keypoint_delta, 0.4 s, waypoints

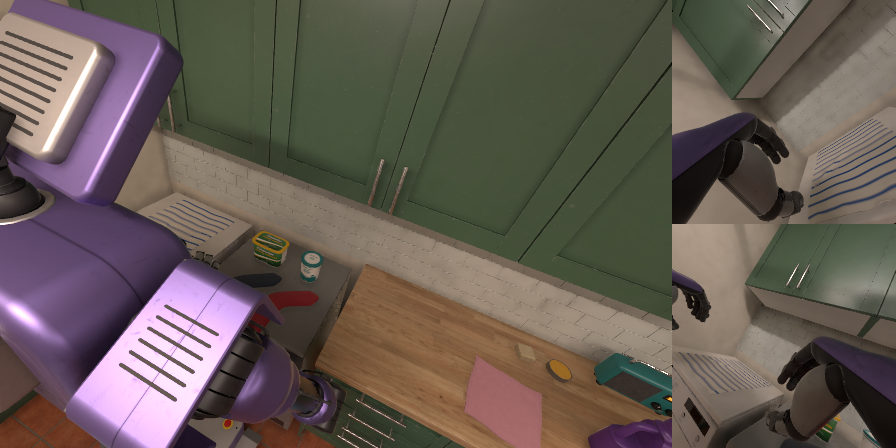R -415 929 782, -23 73 65, -2 -67 74, 63, tips 26 38 218, 37 127 220, 7 127 219, -22 128 213, -48 131 191. L -893 910 988, 4 75 66, -11 66 -74, 80, tips 26 -29 218, 36 -135 219, 7 -135 219, -22 -135 213, -48 -139 191. Camera 1105, 11 58 80, 98 -18 0

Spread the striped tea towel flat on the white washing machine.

done
